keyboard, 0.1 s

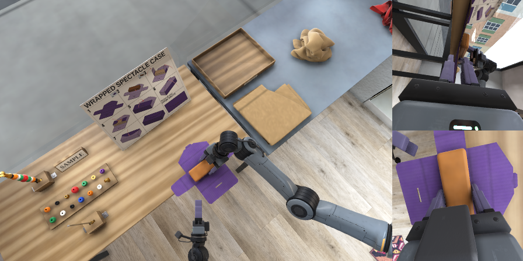R 50 1031 180, -37 88 -29, -62 0 78, 61. L 10 1054 18, 0 1 100, 0 -100 1, 20. Base. Camera 1872, 0 95 32, 100 0 0

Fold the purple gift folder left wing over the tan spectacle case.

R> x10 L> a12 f3 s2 k1 q4 l1 x20
